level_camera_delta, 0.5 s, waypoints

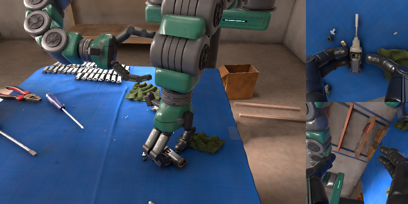R -19 229 542, 98 5 -17, -12 90 -42, 91, tips 0 -55 146, 12 54 147, -12 54 147. L 33 387 345, -5 100 -8, 75 9 66, 32, tips 0 25 129, 12 -24 131, -12 -24 131. Camera 1088, -1 57 82, 100 2 0

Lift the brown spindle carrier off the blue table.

R500500500500500500501t500500499i500500500m500500500 L500500500500500500489t500495501i500507500m500507500
